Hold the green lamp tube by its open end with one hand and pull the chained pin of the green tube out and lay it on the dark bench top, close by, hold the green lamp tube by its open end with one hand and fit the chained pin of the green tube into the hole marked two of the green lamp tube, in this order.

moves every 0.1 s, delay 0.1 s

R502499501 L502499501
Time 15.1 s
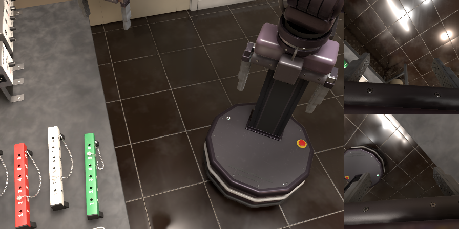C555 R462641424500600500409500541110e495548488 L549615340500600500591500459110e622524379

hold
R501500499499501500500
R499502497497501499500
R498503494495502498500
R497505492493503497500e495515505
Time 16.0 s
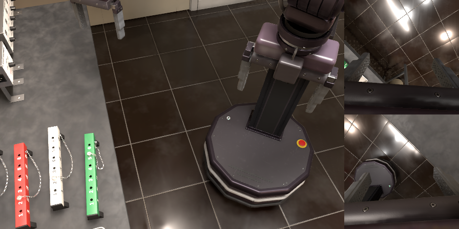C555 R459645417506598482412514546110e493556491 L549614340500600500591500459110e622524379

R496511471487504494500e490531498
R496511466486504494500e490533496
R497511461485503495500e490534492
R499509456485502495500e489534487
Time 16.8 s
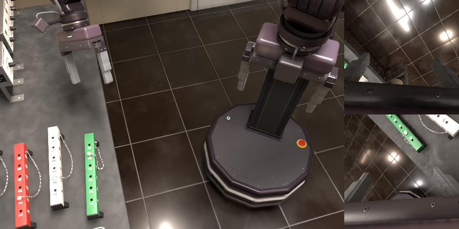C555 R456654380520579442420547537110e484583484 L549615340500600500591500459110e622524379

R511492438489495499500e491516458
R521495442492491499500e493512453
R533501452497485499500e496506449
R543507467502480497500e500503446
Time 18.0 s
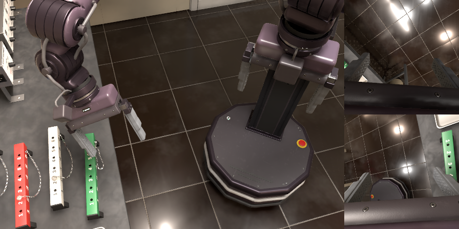C555 R473655339537587467407534487110e486582428 L549615340500600500591500459110e622524379

R464484500504497521500
R469483501504498518500
R476485501503498514500
R485488501502499509500
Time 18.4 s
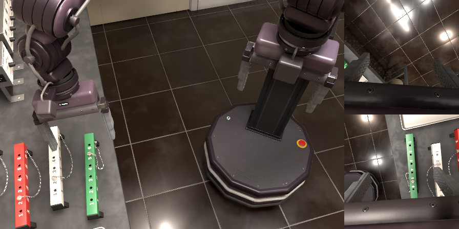C555 R457648338511596473402507483110e490574420 L549615340500600500591500459110e622524379

R493493502501500505500
R499497502
R501499502500500501500
R503499502
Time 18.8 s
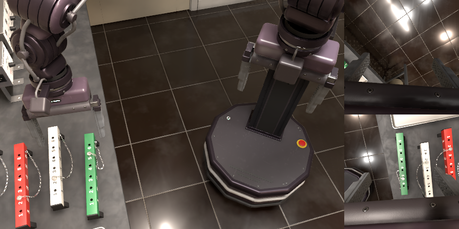C555 R453646338505597475401501483110e492572418 L549615340500600500591500459110e622524379

hold
R503500502 L502500501
R503504502e503505495 L502504501e496508498
R502510502e503512495 L502510501e496514498
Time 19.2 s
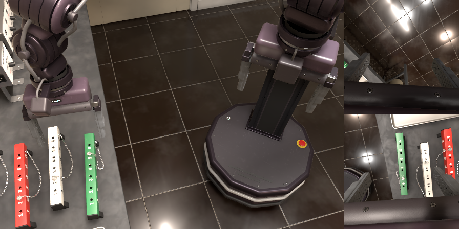C555 R454646338505597475402500483110e492572418 L549615340500600500591500459110e622524379

R502516502e503519494 L501517500e496520498
R503522502e503523494 L501522500e496523498
R503523501e503524495 L502524501e496524498
R502522501e503523495 L502522501e496524498
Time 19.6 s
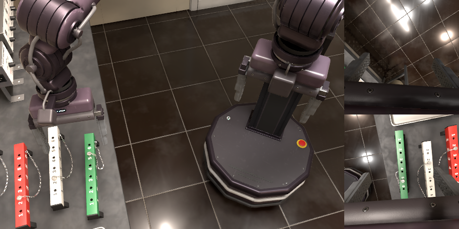C555 R454655338505597475402500483110e492579418 L549624340500600500591500459110e622531379

R503519502e503522495 L502519501e497523498
R503518502e503522495 L502518501e497523498
R502518502e504522494 L502518501e497523499
R502519502e504522494 L501520500e496524499
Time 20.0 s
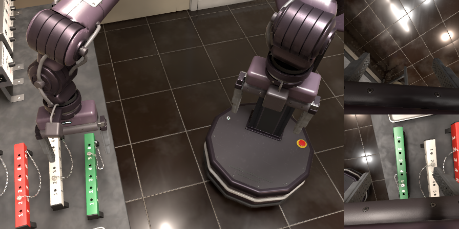C555 R454664338505597475401500483110e492588418 L549633340500600500591500459110e622540379

R503520502e503522495 L501520500e496524498
R503519501e503522495 L502519501e497523498
R502518501e503522494 L502519501e497522499
R502517502e503521494 L502518501e497522499
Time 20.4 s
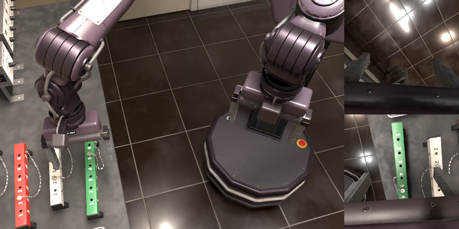C555 R454673338505597475401500483110e492597418 L549642340500600500591500459110e622549378

R503513502e504519495 L502513501e498521500
R503506502e504513495 L502506501e498515501
hold
hold
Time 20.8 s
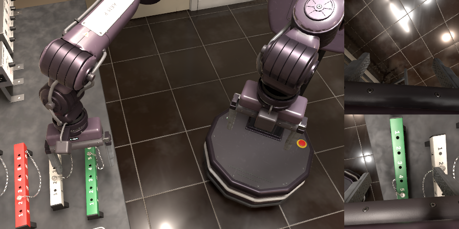C555 R454678338505597475402500483110e492604418 L549647340500600500591500459110e622557379

hold
hold
R502501501500500500460
R502505502500500500460
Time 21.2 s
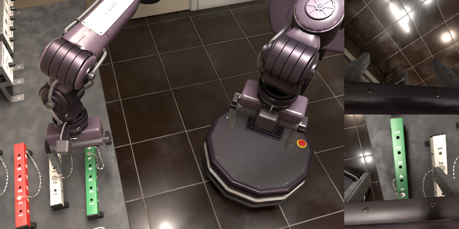C555 R454678338505597475401500483110e492604418 L549647340500600500591500459110e622557379

R503510502500500500460
R504517502
R504523502
R503522502500500501460
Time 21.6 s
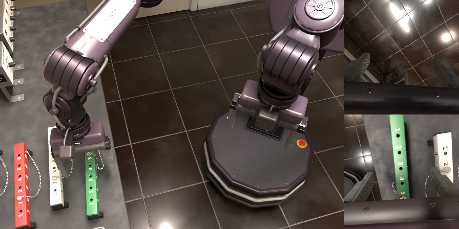C555 R454685338505597475401500483090e491607418 L549647340500600500591500459110e622557379

R502518501500500501460
R502511501499500500470
R503506502
R502502502
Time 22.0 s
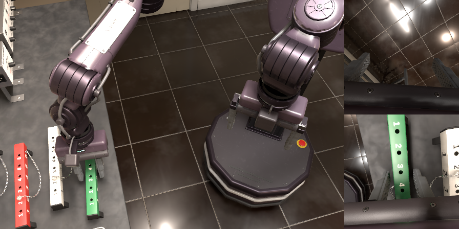C555 R454692338505597474402500483039e491611419 L549647340500600500591500459110e622557379

hold
hold
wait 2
R503498502
R504497503
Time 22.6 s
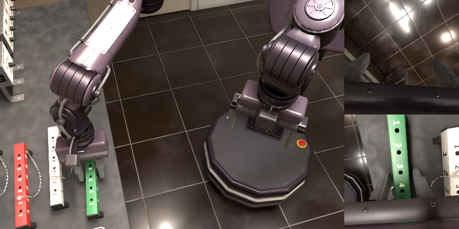C555 R454693338505597474402500483039e491611419 L549647340500600500591500459110e622557379

hold
hold
hold
R503499501500500500461
hold
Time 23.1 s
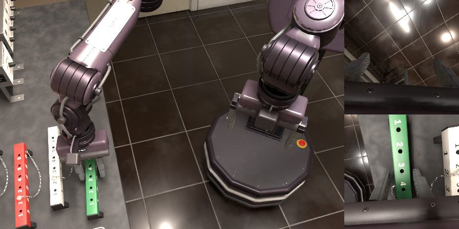C555 R455692338505596474402500483039e490611420 L549647340500600500591500459110e622557379

R502499502
hold
hold
hold
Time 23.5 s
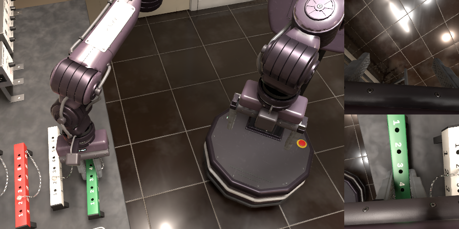C555 R455692338505596474401500483025e490611420 L549647340500600500591500459110e622557379

hold
hold
R502498502 L498502500500496502460
R503496502 L493506500500491505460
R504493502 L487510500500485508460
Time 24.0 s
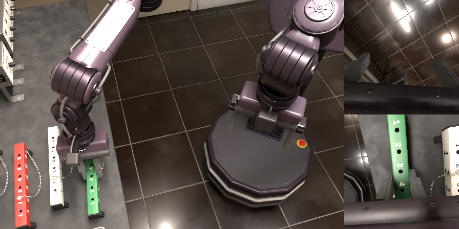C555 R455692339505597474401500483025e490611420 L548648340498600500593502463110e622557379

R505491501500501500500 L482514501500479511500
R506492501500510500500 L480516501501475512500
R508493502500520500500 L479516500502474513460
R510495502500525500500 L478515500502474514460
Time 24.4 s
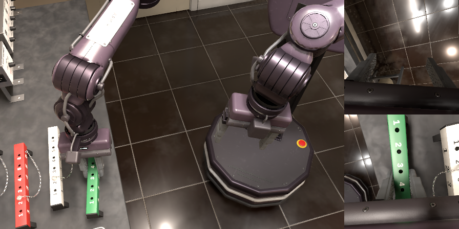C555 R456690338502597474400500494025e489610422 L539655340483598498598517496080e624561371

R512497501500526500500 L478514501503475514466
R512498501500527500500 L479513501505475515500
R511499501500528500500e502502496 L479513500507476515500
R512499501500528500500e504499492 L480512500509476515500
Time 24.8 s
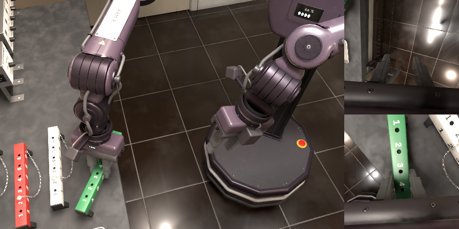C555 R460689339491597476406500535025e487612426 L529661340463593494586536536039e626568361

R512498500500527500500 L480511501509476515500
R511498501500527500500 L481510502510477515500
R511498501500528500500 L481509502511478516500
R512498501500528500500 L482510502512479516500
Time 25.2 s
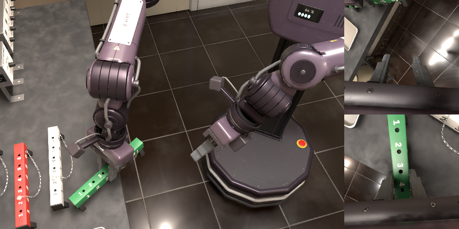C555 R465689339482597482430500571025e488612424 L519667340446584491557545569039e628578353

R511498501500528500500 L483509502514480516500
R511499501500528500500 L484508502515480516500
R511499501500526500500 L485507502515481516500
R509500501500519500500 L485508504516482516500
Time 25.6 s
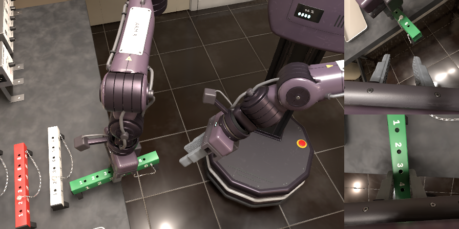C555 R469689338476597492466500594025e491613418 L511671341431571488521536591039e629591347

R506501501500512500500 L486510504517483516500
R503503502500506500500 L487515504517485516500
R502504502500502500500 L489518504516486515500
R502503501 L492515504513490511500
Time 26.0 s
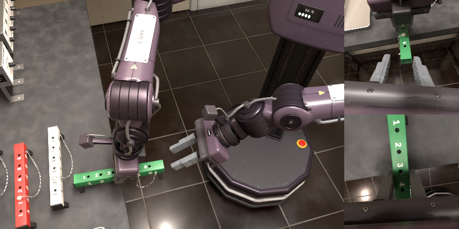C555 R471691338475597496482500598025e494614414 L504677342419557486491512599039e631606342

R502501501 L496510503508495507500
L499505502503498504500
L501501501
hold
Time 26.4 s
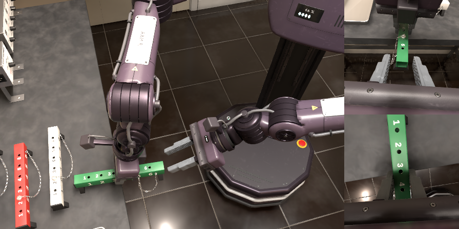C555 R471692338474596496483500598025e494615414 L502681343415550485483500598039e631616342

L502499501500500500500
hold
hold
hold
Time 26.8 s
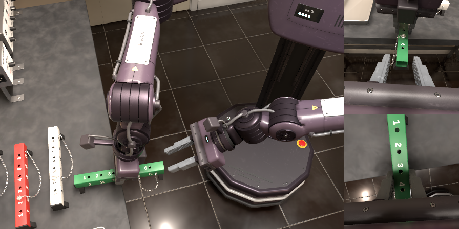C555 R471692338474596496483500598025e494615414 L502681343415550485483500598039e631616342

hold
hold
hold
hold
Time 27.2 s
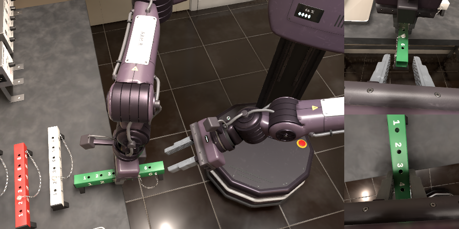C555 R471692338474596496483500598025e494615414 L502681343415550485483500598039e631616342

hold
hold
hold
hold
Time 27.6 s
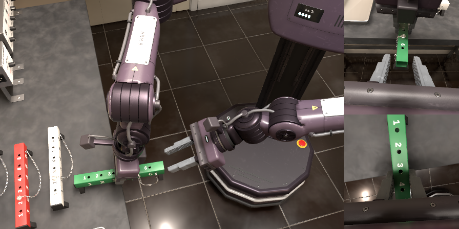C555 R471692338474596496483500598025e494615414 L502681343415550485483500598039e631616342

hold
hold
hold
hold
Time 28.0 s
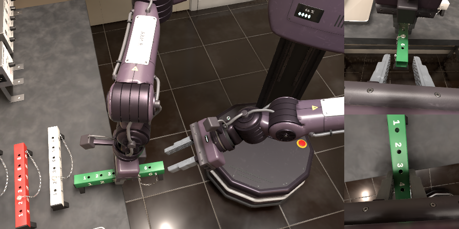C555 R471692338474596496483500598025e494615414 L502681343415550485483500598039e631616342

hold
hold
hold
hold
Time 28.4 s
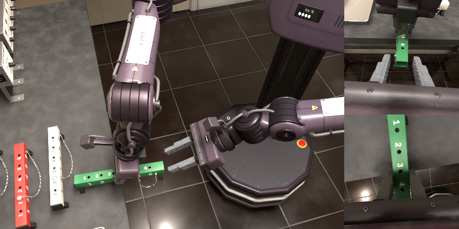C555 R471692338474596496483500598025e494615414 L502681343415550485483500598039e631616342

hold
hold
hold
L499503501
L497508501e493504503
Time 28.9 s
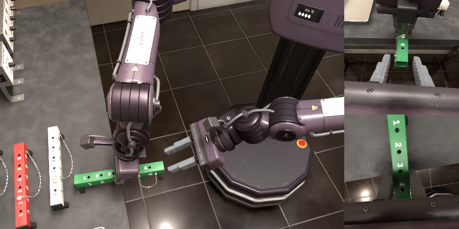C555 R471692338474596496483500598025e494615414 L502681343415550485483500598039e631616342

L495514501e489508505
L492517500500499501500
L492515500
L493509500
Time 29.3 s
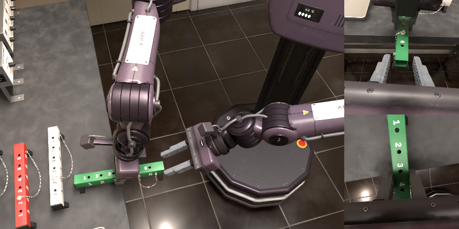C555 R471692338474596496483500598025e494615414 L499688343415550485482500598039e627620344

L495505500
L497503500
hold
hold
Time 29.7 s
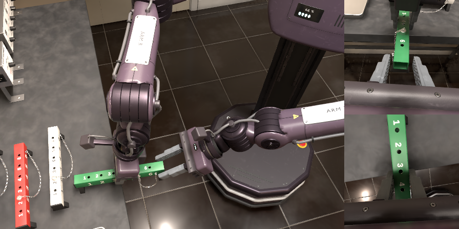C555 R471692338474597496482500598025e494615414 L496691343415550484482500598039e624623345

hold
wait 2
L503498501
hold
hold
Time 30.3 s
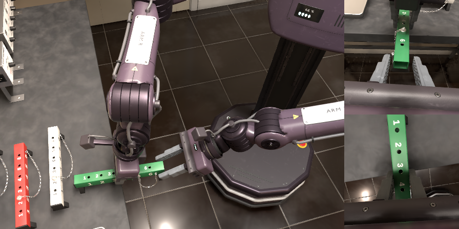C555 R471692338474596496482500598025e494615414 L496691343415550484482500598039e624623345

hold
L501499500500500500461
hold
hold
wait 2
